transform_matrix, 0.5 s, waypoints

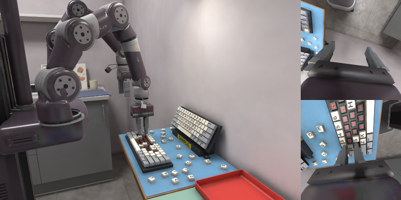R 379 -75 43, 0 0 -100, -99 13 0, 22. L 382 178 177, 0 0 -100, 0 100 0, 94. Base. Camera 67 -816 369, 42 88 -22, 90 -44 -2
right matrix: -0.128 -0.992 -0.003 0.379 -0.992 0.128 -0.003 -0.075 0.004 0.003 -1.000 0.043; gripper: 0.022
left matrix: -1.000 0.000 -0.002 0.382 0.000 1.000 0.000 0.178 0.002 0.000 -1.000 0.177; gripper: 0.094
base: 0.000 0.000 0.000

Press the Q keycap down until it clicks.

right matrix: -0.128 -0.992 -0.002 0.380 -0.992 0.128 -0.003 -0.075 0.003 0.002 -1.000 0.047; gripper: 0.008
left matrix: -1.000 0.001 -0.002 0.382 0.001 1.000 0.001 0.178 0.002 0.001 -1.000 0.178
